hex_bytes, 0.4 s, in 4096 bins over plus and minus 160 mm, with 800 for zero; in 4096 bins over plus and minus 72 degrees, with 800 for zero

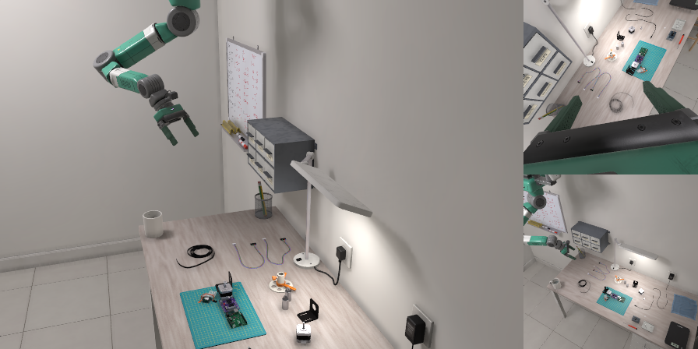R -279 521 1705, 55 76 -33, -51 0 -86, 110. Base. Camera 1008, 0 36 93, 100 0 0

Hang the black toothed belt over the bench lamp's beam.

6FA8049348008008000007FB800800
